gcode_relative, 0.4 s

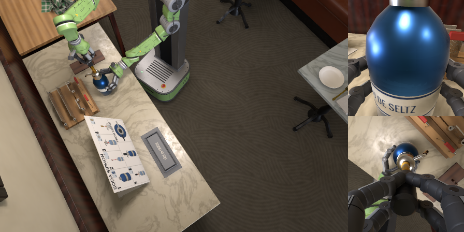R 600 32 1154, 0 0 -100, 40 -92 0, 0, tips 20 -6 145, 18 6 145, -18 8 145, -18 -9 145. L 595 34 887, 97 -17 -17, -17 -99 0, 82, tips 18 50 147, 18 -49 147, -18 -48 147, -18 50 147. Base. Camera 872 798 2180, -27 -20 -94, -60 80 0

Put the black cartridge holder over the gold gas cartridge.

T1 G91 G1 X1.0 Y0.1 Z-8.5
T1 M100 (thumb) 0.0 -3.6 2.5
T1 M100 (index) 0.0 4.8 2.7
T1 M100 (middle) 0.0 5.3 3.9
T1 M100 (ring) 0.0 -5.4 3.0
T2 G91 G1 X0.2 Y0.3 Z-0.1 A0.0 B0.0 C0.0 S67.2
